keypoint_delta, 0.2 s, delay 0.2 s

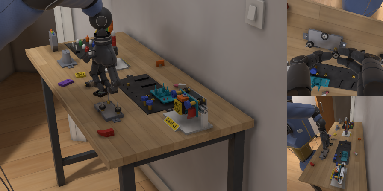R -162 697 1541, 1 100 0, -56 1 83, 13, tips 0 -19 158, 15 17 160, -15 16 160. Base. Camera 759, -2 42 91, 100 5 0

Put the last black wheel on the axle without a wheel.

R501503498492499513507499491t500501499i500498499m500498499 B500500500
